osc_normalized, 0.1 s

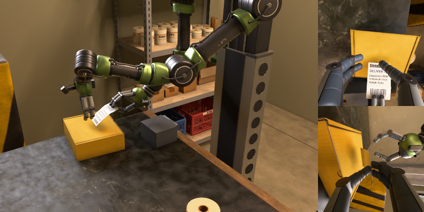R 541 -81 1001, 98 -16 -16, 16 1 99, 0, tips 0 -7 145, 12 7 146, -12 6 147. L 669 -68 1011, 0 0 -100, -15 -99 0, 36, tips 0 27 145, 12 -26 147, -12 -26 146. Base. Camera 1096 1053 1612, -51 -74 -44, -82 57 0

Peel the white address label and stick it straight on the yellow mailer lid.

[0.051, -0.019, -0.006, 0.000, 0.000, 0.000, 1.00, 0.000, 0.000, 0.000, 0.000, 0.000, 0.000, 0.000, 0.000, 0.000, 0.009, -0.042, -0.009, 0.000, 0.000, 0.000, 0.42, 0.000, 0.000, 0.000, 0.000, 0.000, 0.000, 0.000, 0.000, 0.000, 0.000, 0.000, 0.000]
